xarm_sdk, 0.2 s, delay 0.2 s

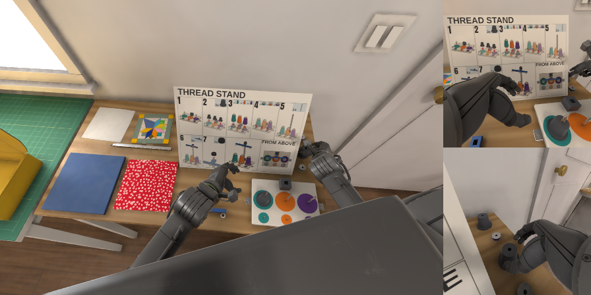R 402 -427 49, 54 13 -83, 24 -97 0, 46, tips 13 10 105, 20 69 106, 5 69 105, -9 34 55, -18 33 50. L 328 -121 121, -7 -63 -77, -99 11 0, 48, tips 13 -9 105, 20 -70 106, 5 -70 105, -8 -34 56, -18 -33 50. Base. Head -15 59. Camera 117 -19 703, 49 -13 -86, -25 -97 0
right.set_servo_cartesian([402.0, -427.1, 49.2, 179.9, -33.6, 13.8])
right.set_gripper_position(489)
right.move_thumb(12.8, 10.0, 104.5)
right.move_index(19.6, 69.1, 105.6)
right.move_middle(5.3, 68.9, 105.3)
right.move_ring(-8.7, 34.1, 55.2)
right.move_little(-17.7, 32.6, 49.9)
left.set_servo_cartesian([327.6, -120.6, 121.1, 179.8, -39.4, -96.3])
left.set_gripper_position(511)
left.move_thumb(12.7, -8.8, 104.7)
left.move_index(20.2, -69.7, 105.7)
left.move_middle(5.3, -70.0, 104.8)
left.move_ring(-8.1, -33.6, 55.6)
left.move_little(-18.1, -32.8, 49.9)
base.move(0.0, 0.0, 0.0)
head.move(-14.7, 59.2)

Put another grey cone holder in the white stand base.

right.set_servo_cartesian([411.0, -424.6, 34.8, 179.9, -33.6, 13.8])
right.set_gripper_position(340)
right.move_thumb(12.8, 16.7, 104.0)
right.move_index(19.6, 64.2, 104.6)
right.move_middle(5.3, 64.5, 104.8)
right.move_ring(-8.7, 33.1, 55.2)
right.move_little(-17.6, 32.7, 49.2)
left.set_servo_cartesian([327.5, -120.7, 121.1, 179.8, -39.4, -96.3])
left.set_gripper_position(517)
left.move_thumb(12.9, -8.1, 104.8)
left.move_index(20.5, -70.5, 105.5)
left.move_middle(5.3, -70.0, 104.7)
left.move_ring(-8.2, -33.5, 55.6)
left.move_little(-17.7, -32.9, 49.2)
